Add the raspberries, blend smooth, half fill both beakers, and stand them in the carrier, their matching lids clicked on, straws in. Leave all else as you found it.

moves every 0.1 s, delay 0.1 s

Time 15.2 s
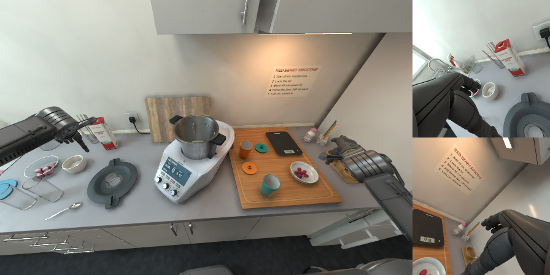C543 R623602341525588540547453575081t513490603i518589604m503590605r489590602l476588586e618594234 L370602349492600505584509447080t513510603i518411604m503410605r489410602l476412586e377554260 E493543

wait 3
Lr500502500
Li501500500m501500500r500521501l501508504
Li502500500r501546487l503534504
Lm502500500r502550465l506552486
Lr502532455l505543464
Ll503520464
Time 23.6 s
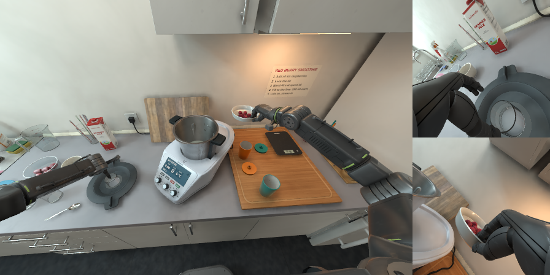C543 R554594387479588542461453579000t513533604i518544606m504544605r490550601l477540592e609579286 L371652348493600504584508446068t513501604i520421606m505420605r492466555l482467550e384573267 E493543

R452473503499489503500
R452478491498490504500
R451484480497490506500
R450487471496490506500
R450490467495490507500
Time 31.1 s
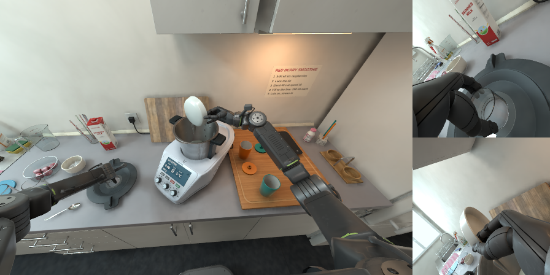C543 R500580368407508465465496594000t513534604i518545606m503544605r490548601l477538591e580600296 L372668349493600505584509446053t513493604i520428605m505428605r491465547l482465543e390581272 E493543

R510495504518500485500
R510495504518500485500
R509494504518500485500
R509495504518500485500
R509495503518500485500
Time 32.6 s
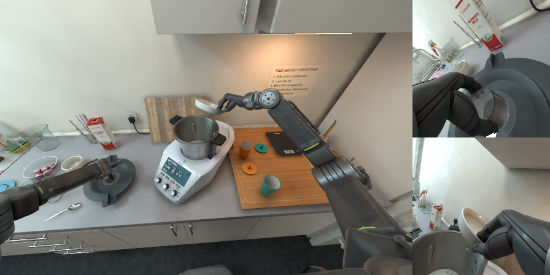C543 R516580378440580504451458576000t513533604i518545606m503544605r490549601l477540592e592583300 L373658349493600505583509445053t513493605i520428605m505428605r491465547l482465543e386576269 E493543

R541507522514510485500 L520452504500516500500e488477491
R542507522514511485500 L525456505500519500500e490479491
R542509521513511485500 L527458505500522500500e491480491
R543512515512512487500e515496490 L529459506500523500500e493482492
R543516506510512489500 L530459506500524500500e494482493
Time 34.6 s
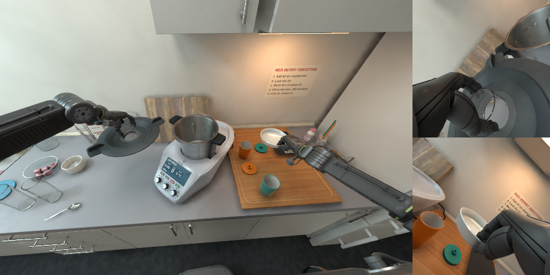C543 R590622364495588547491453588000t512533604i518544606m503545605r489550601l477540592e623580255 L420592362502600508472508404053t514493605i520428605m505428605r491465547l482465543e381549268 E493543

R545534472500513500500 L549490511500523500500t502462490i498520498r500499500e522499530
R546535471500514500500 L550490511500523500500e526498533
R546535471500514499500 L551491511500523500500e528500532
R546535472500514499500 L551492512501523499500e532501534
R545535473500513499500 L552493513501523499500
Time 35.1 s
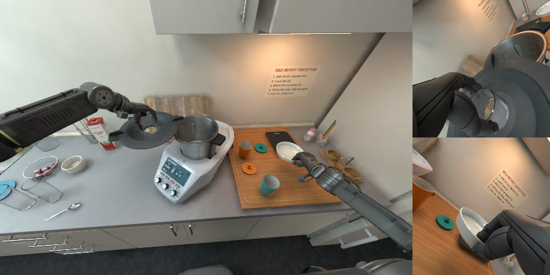C543 R610637353503588547507453588000t512533604i518544606m503545605r489550601l477540592e620589240 L441588367504600506441508420053t513493605i519428605m505428605r491464547l482465543e390549280 E493543

R541536475500512500500 L554496513501522500500
R536538478500511500500 L558498514500521500500
R528539482501509500500 L561502514500521500500
R519539487501507499500 L562505514500520500500
R510534492 L557506513501518499500t501462490e559506528
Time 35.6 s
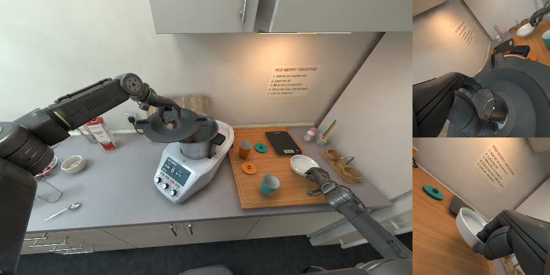C543 R627653343511589545522453586000t512533604i518544606m503545605r489550601l477540592e613600233 L465587374506600504418508443053t513493605i519428605m505428605r491464547l482465543e408550295 E493543

R503528495 L550506512501515499500
R500518497 L538503508501511500500
R499510498500500500500 L526501504501508500500
L514500501
L505499499500502500500
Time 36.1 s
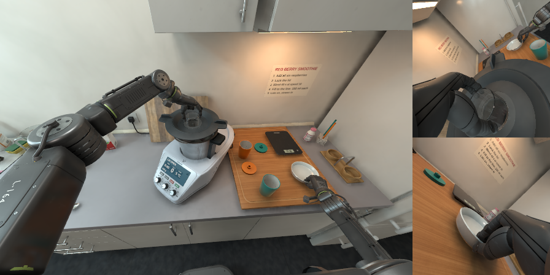C543 R630664341513588545525453585000t512534604i518544606m503545605r489550601l477540592e606608234 L485589379507600503408508462053t512493604i519428605m505428605r491464547l482465543e429552303 E493543

hold
Rt504533481 L499499499500500500500
hold
hold
hold
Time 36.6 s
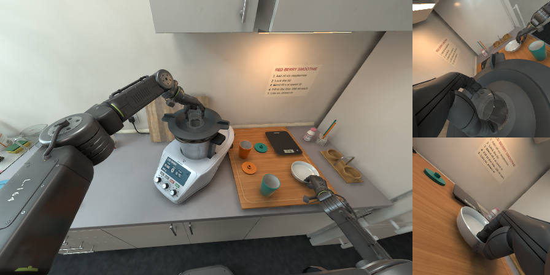C543 R630664342513588545525453585000t512534604i518544606m503545605r489550601l477540592e606608234 L487589380507600503407508463053t512493604i519428605m505428605r491464547l482465543e432552304 E493543

hold
L498498497
hold
hold
hold
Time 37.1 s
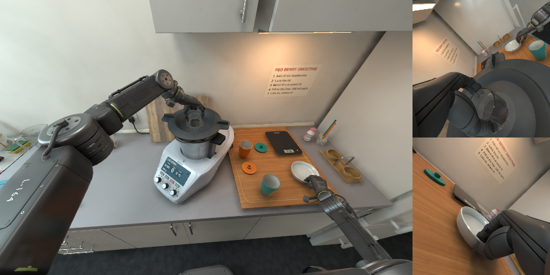C543 R630664342513588545525453585000t512534604i518544606m503545605r489550601l477540592e606608234 L487589380507600503407508463053t512493604i519428605m505428605r491464547l482465543e432552304 E493543

hold
Rt502518492i499487495m500496498r500498499 L499504499
R499500498t500501500i500499500m500499500r500499500 L499510499
Rt500499500i500501500m500501500r500501500l500501500 L499517500
Rt500499500i499502500m500502500r500502500l500502500 L499520499
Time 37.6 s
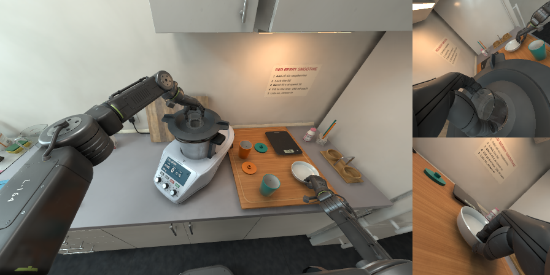C543 R630664342513588545525453585000t513532605i518545606m503545605r489550601l477540592e606608234 L487591380507600503407508463053t512493604i519428605m505428605r491464547l482465543e432553304 E493543

Rt500499499i500502500m500503500r500503500l500503500 L499517499
R499499498t500498500i500506501m500503500r500503500l500503500 L499513498
R498494495t500492499i500507498m500508500r500509501l500510500
R497488492t500488500i500516497m500511500r500511501l499515501 L499502497t504461489i499519497
R496481490t500491500i500513498r500510501l499514500
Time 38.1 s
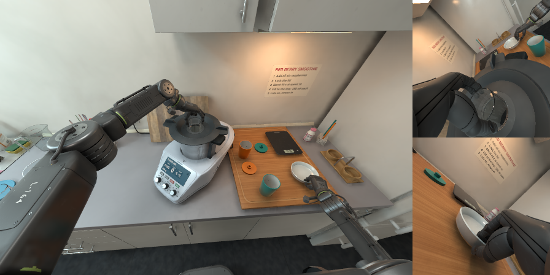C543 R630664341513588545525453585009t512528604i518549607m503550605r489555601l477544592e606607233 L487597380508600503407508463053t512493604i519428605m505428605r491464547l482465543e432557304 E493543

R495478488t500496500i500507500r500504500l499511500
R496478488r501500500l501506499
R496481489i500498500r500497500
R497487493r500496500
R498493496i500499500r500496500
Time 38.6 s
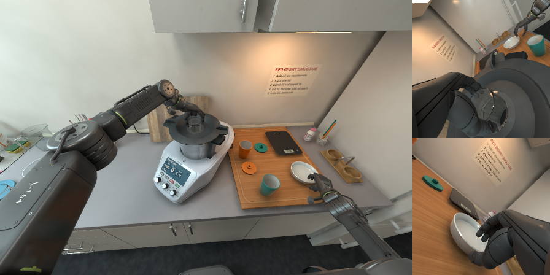C543 R628656337513588545525453585026t513520604i518560605m503559605r490563602l477561592e609603227 L487598380507600503407508463053t512493604i520427605m505428605r491464547l482465543e432557304 E493543

Rr500498500
hold
hold
hold
hold
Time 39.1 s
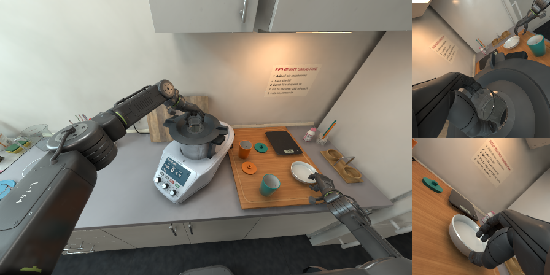C543 R628655337513588545525453585026t513520604i518559605m503559605r489559602l477561591e610602226 L487598380507600503407508463053t512493604i520427605m505428605r491464547l482465543e432557304 E493543

R498498498
hold
hold
R498499499
hold
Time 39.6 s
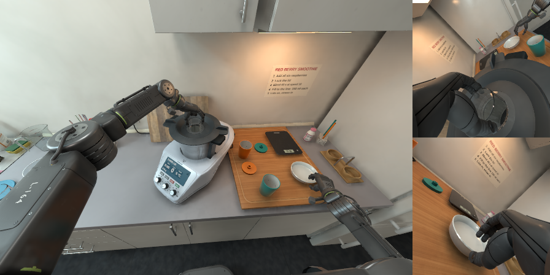C543 R628655336513588545525453585026t513520604i518559605m503559605r489559602l477561591e610602226 L487598380507600503407508463053t512493604i520427605m505428605r491464547l482465543e432557304 E493543

hold
hold
hold
R499494498t500498500i500502500m500502500r500502500l500502500 Lt503466493i499516499m500517497
R499488498t500492500i500508500m500508500r500508500l500507500 Lt501485499i500507500m500507499
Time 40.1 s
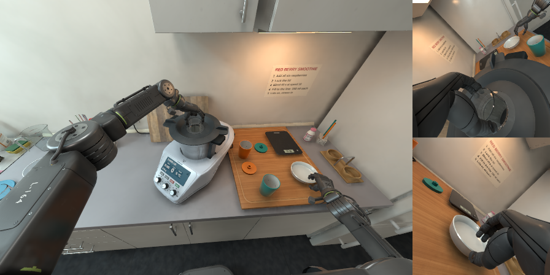C543 R628655337513588545525453585026t513520604i518559605m503559605r489559602l477561591e610602226 L487598380507600503407508463053t512493604i520427605m505428605r491464547l482465543e432557304 E493543

R499478497t500487500i500513500m500513500r500512500l500513500 Lt500501500i500499500m500499500
R499470496t500483500i500516500m500516500r500516500l500513500 Lt500501500i500499500
R498460496t500483500i500517500m500516500r500515500l500512498 Lt500501500i500498500m500499500
R498454496i500511500r500512500l500507498e518467495 Lt500501500i500498500m500498500
R498455496l500506498e517466496 Lt501504499i500496500m500496500
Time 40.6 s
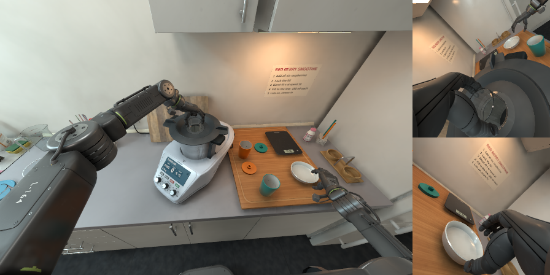C543 R628646336513588545525453585062t512502605i518577606m503577606r489577602l477577591e613596224 L487598380507600503407508463058t511496604i520425605m505425605r491464547l482465543e432557304 E493543

R498459497e514470497 L498498498t501507499i500494500m500492500r500500501l500501501
R497469497e510478498 L499493498t501505500i500497500m500495500r500502505l500502504
R498478498 L499486498t501501501i500501500m500499500r500501504l500501503
R498487498 L502479498500497500500m500503500r500502504l500500504
L505476497500494500500t500498500m500504500r500502503l501501503
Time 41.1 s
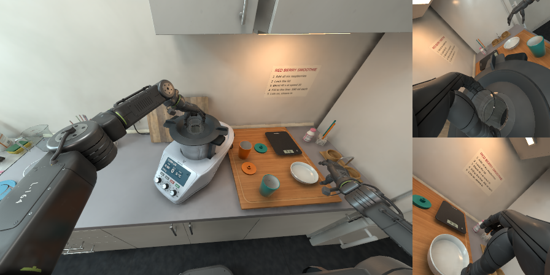C543 R627631335513588545525453585073t512496604i518582606m503582606r489583602l477581589e619586222 L487597380507600503407508463069t512502604i520421605m505419605r491466551l481467546e432557304 E493543

L512481496500489500500r500501503l501501503
L518489494500484500500t500499500l501501502
L523495493499480501500
L524498492499479501500t500496500i500503500m501503500r500499501l500500501e501483499
L525499493499478500500t500491500i500509500m501508500
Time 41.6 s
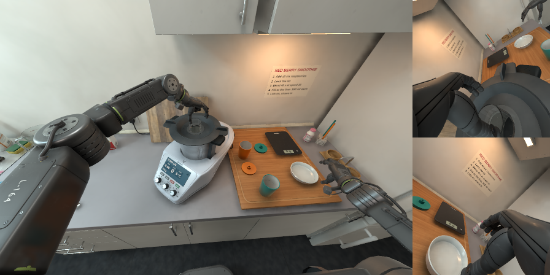C543 R627630335513588545525453585073t512496604i518582606m503582606r489583602l477581589e619585222 L492590379506600503415507448064t513499604i520422605m505423605r491467554l482467549e430552304 E493543

L524500493500478500500t500488500i500512500m500512500
L524500493500478500500t500495500i500502500m500502500
L523500493500478500500t501484498i500507499m500507498r500500499l500500498
L523500493500478500500t500498500i500504500m500503500r500500501l501500500
L523501493499478500500t500493500i500505500m500506500r500501500
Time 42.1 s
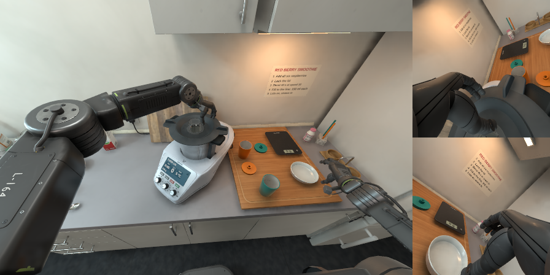C543 R627630335513588545525453585073t512496604i518582606m503582606r489583602l477581589e619584222 L503590377504600504436506424043t513487604i520431605m505432605r492466555l482467550e433543304 E493543

L523501493499478500500t501482496i499511499m499512498r500500498l500499499
L523501494499478500500t500502500i501500500m500500501r500500501l500500501
L523501494500478500500i500497501m500496501r500500501l500500501
L522502494500479501500t499512502i501494501e532500500
L517509494500483501500i500498500m500498500e526510502
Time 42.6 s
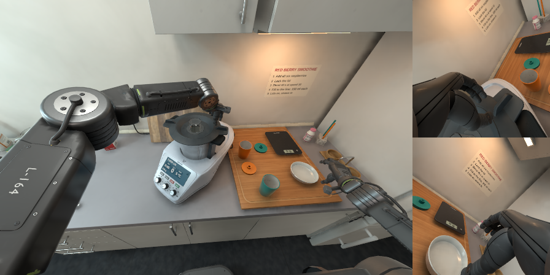C543 R627630335513588545525453585073t512496604i518582606m503582606r489583602l477581589e619584222 L513591375502600504463504407030t513480604i520437605m505438605r492466555l482467550e444538304 E493543

L512516495500488500500e518519503
L505519497e510522504
L501517498e504520503
L498510494500503500500e496513502
L496505489500508500500e488510502
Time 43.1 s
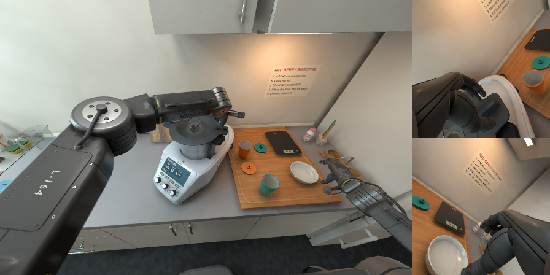C543 R627630335513588545525453585073t512496604i518582606m503582606r489583602l477581589e619585222 L518597374501600504479504402038t513486605i520436605m505435605r492466556l482467550e451544305 E493543

L494501483500514500500e479504501
L492499478500519500500
L489499476500521500500
L487499475500523500500
L486499476500522500500
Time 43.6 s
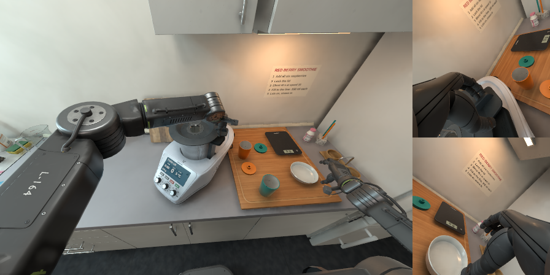C543 R627630335513588545525453585073t512496604i518582606m503582606r489583602l477581589e619585222 L516599367501600504461504408039t513486605i520434605m505435605r492466556l482467550e441546305 E493543

L486499477500522500500i500503500
L486499480499520500500
L487499482499517500500i500505500
L488499486499513500500
L490499489500510499500i499506499m500503499
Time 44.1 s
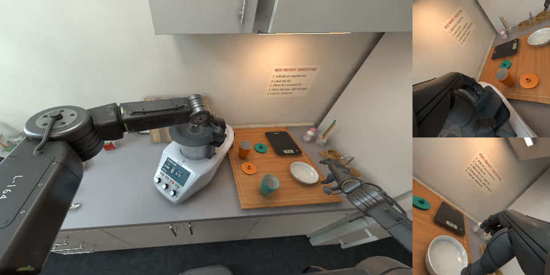C543 R627630335513588545525453585073t512496604i518582606m503582606r489583602l477581589e619585222 L511599359502600503435504424040t513486605i520432606m505434606r492466556l482467550e429547303 E493543

Li499507499
L496499495500503500500i499508499
Lm500503499
Li500508499
hold
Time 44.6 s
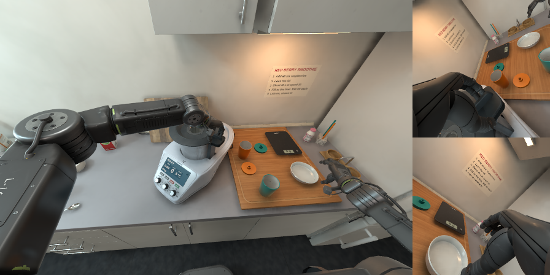C543 R627630335513588545525453585073t512496604i518582606m503582606r489583602l477581589e619585222 L509599356503600503428504431039t513486605i520433605m505435605r492466556l482467550e425548302 E493543

Li500508499m500503500
Li499508499
hold
L500497500500497500500
L501495502500495500500
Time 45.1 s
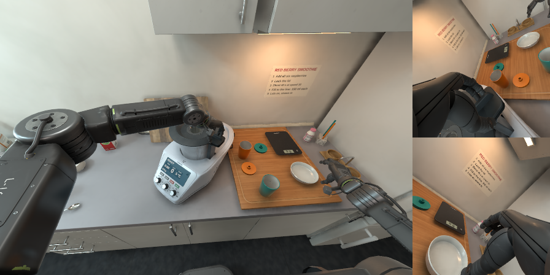C543 R627630335513588545525453585073t512496604i518582606m503582606r489583602l477581589e619585222 L509599356503600503428504431038t512486605i520435605m505436605r492466556l482467550e425548302 E493543

L500489503500492499500
L494484502501491499500t500499500i500506499e501487499
L480483496503494498500m500499500
R499499499 L464486490506498497500i500498500
L449492484507501496500i500495501
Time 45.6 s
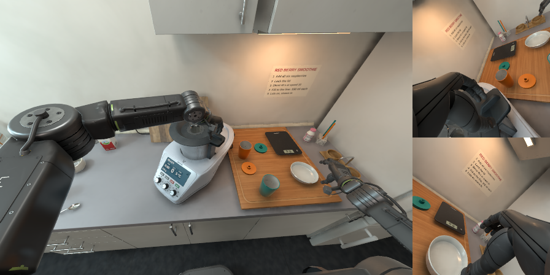C543 R627630335513588545525453585073t512496604i518582606m503582606r489583602l477581589e619585222 L508594358503600504434505425033t513485605i520442604m505438605r492466556l482467550e425545302 E493543

L439497480508503495500i500495501
L434500478508504495500i500497501e436507463
L433502477509504495500e437508456
L434504476509504495500e440510450
L436507476509504495500e445513446
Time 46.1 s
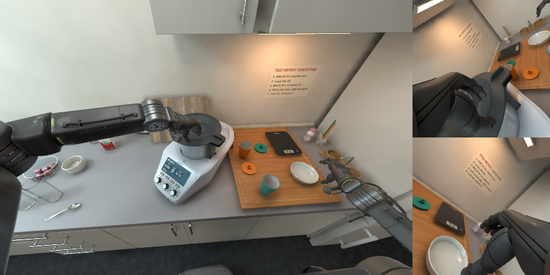C543 R627630335513588545525453585073t512496604i518582606m503582606r489583602l477581589e620585222 L484593351510598516433519428036t513485605i520437606m505437605r492466556l482467550e400547289 E493543

L440516476509504495500e452516445
L444525477509504495500
L448536477509504495500
L453542478509504495500
L462540481507504496500
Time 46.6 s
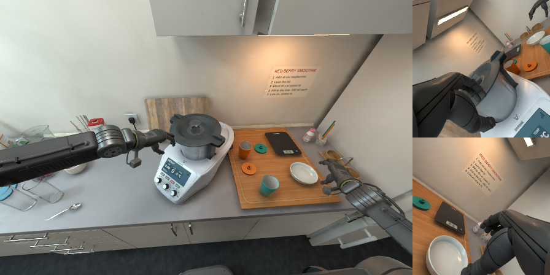C543 R627631335513588545525453585073t512496604i518582606m503582606r489583602l477581589e619585223 L460601342519594529431533436036t513485605i520437606m505437605r492466556l482467550e380555267 E493543

L471534484506503496500
L476528487505502497500
Re501500501 L478525488505502497500e493514480
L478525488505502497500e494529474
L477526487505502497500e496542469
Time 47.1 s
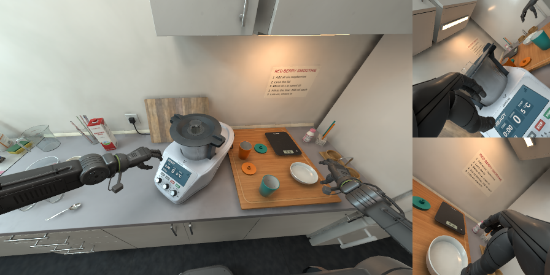C543 R627631335513588545525453585073t512496604i518582606m503582606r489583602l477581589e620585223 L447615336526589536430543443036t513485605i520437606m505437605r492466556l482467550e375558255 E493543

L475526487505503497500e498542466
L474529487506503497500
L472537487507503497500
L475544490508502496500e512550472
L484548498506502497500e519555483
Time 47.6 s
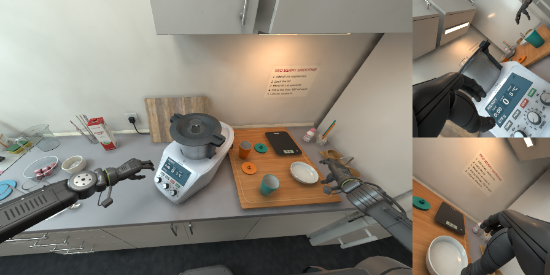C543 R627630335513588545525453585073t512496604i518582606m503582606r489583602l477581589e620584223 L437627331531586541430550449036t513485605i520437606m505437605r492466556l482467550e374575242 E493543

L494546505504501498500e523553493
L502537509e522542502
L505525509
L505513505
hold
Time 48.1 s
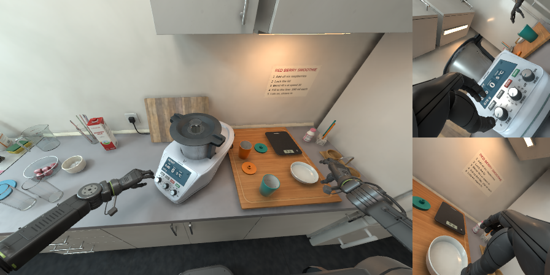C543 R627630336513588545525453585073t512496604i518582606m503582606r489583602l477581589e620584223 L434644333535582545431555453036t513485605i520437606m505437605r492466556l482467550e382594238 E493543

hold
hold
hold
hold
hold
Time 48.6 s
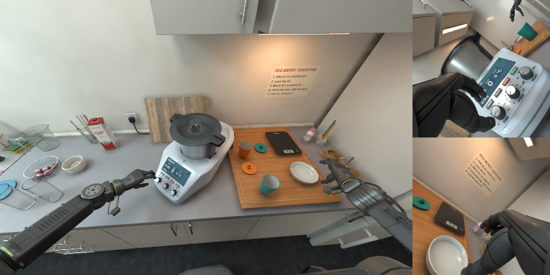C543 R627630335513588545525453585073t512496604i518582606m503582606r489583602l477581589e620584223 L435645334535582546431555453036t513485605i520437606m505437605r492466556l482467550e383596239 E493543

L500500500
hold
hold
hold
L500499499
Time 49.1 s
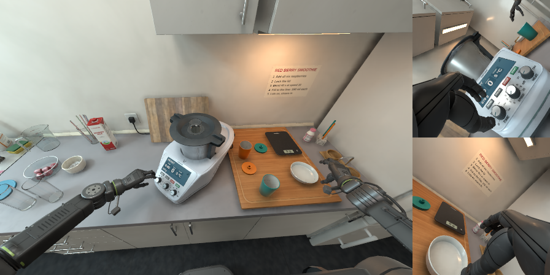C543 R627630335513588545525453585073t512496604i518582606m503582606r489583602l477581589e620584223 L435645334534582546431555453036t513485605i520437606m505437605r492466556l482467550e383596239 E493543

hold
hold
hold
hold
hold
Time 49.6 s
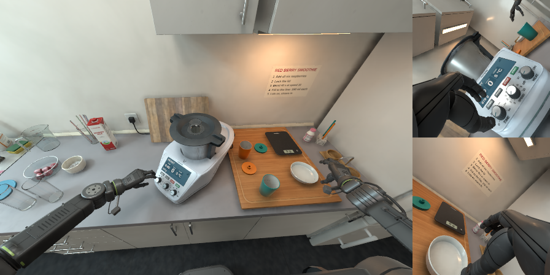C543 R627630335513588545525453585073t512496604i518582606m503582606r489583602l477581589e620584223 L435645334534582546431555453036t513485605i520437606m505437605r492466556l482467550e383596239 E493543

hold
hold
hold
L503505503499495497500
L506511506497490494500
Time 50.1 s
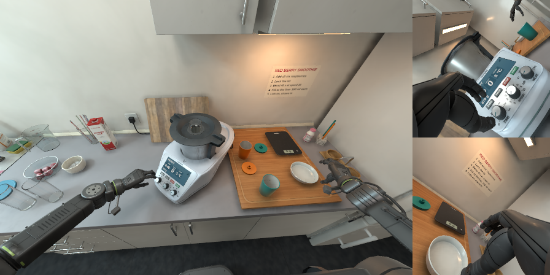C543 R627630336513588545525453585073t512496604i518582606m503582606r489583602l477581589e620584223 L435645334534582546431555453036t513485605i520437606m505437605r492466556l482467550e383596239 E493543

L510519510495486492500
L511522512494485492500
L510519510495489494500
L507514507t500496500i500504500m500503500
Lt500494500i500506500m500505500
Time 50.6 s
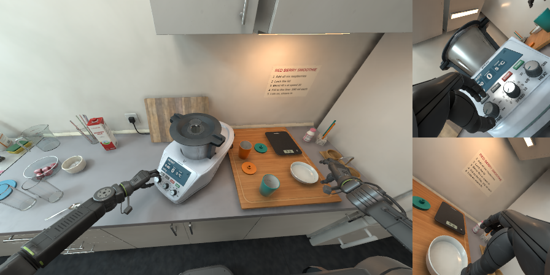C543 R627630336513588545525453585073t512496604i518582606m503582606r489583602l477581589e620584223 L439652339535582546445558439036t513485605i520437606m505437605r492466556l482467550e388602240 E493543

L501504501t500494500i500506500
Lt500495500i500506500m500505500
Lt500495500i500506500m500505500
Lt500495500i500506500m500505500
Lt500500499i500502499m500505500
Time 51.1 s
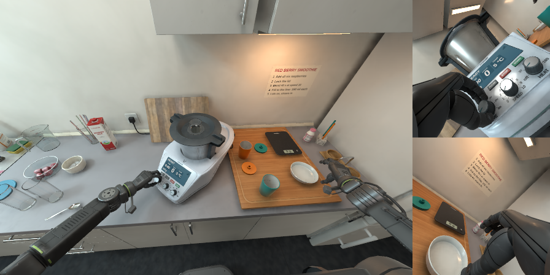C543 R627630335513588545525453585073t512496604i518582606m503582606r489583602l477581589e620584223 L440654340535582546447557438021t513478605i520445606m505444605r492466556l482467550e390604241 E493543

Lt500497499i500503499m500501500
L500500499501501501500t501486496i499508498m500504498r500500499l500500499
L499499499503507504500t502475492i498513496m500509496r500500497l500500498
L499499498507515509500l501500498
L500499499512527516500t502478492l501500498
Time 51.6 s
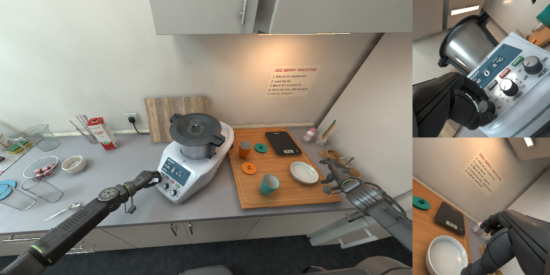C543 R627630336513588545525453585073t512496604i518582606m503582606r489583602l477581589e620584223 L440654340535582546445557439018t513477604i520447606m505446605r492466554l482467549e390604242 E493543

L500499499517538522500t501478492m499509496r500500498l501499498
L500499499519545525500t500476491i498514495r500500498
L500499499520548527500t500474490i498515495m499511495r500500498l500500498
L500499499520549528500t500471488i498516494m500512495r500500498l500500498
L500499499520549528500t501471487i497517493m500512494r500500498
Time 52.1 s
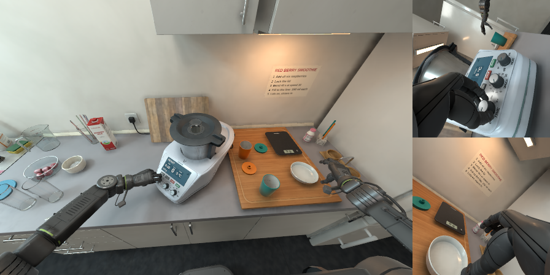C543 R627630335513588545525453585073t512496604i518582606m503582606r489583602l477581589e620584223 L440654340534581547410543491017t514476605i520447606m504447605r492466551l482466546e392603251 E493543

L500499499520549528500r500500498l500500498e507484538
L500499499520549528500i497516494r500499498
L500499499520549528500e505477534
L500499500520547527500e503473532
L500499499517540523500e501474527
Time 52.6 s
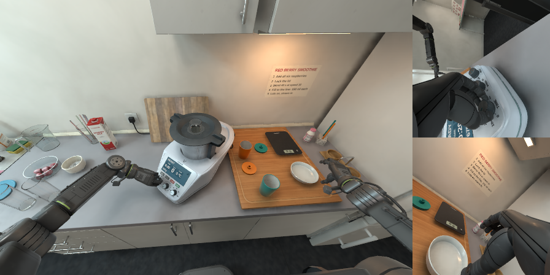C543 R627630335513588545525453585073t512496604i518582606m503582606r489583602l477581589e620584223 L440654339534582546421498561016t514476604i520447606m504447605r492466548l482467544e395596266 E493543

L499499499513530517500t500471488r500499499l500499499e499478518
L500499499508518510500
L499499499504509505500t499478492i498513496m500509496
Lt500492498i499504499m500503499
L500498499t500501500i500499500m500499500r500501501l500501501
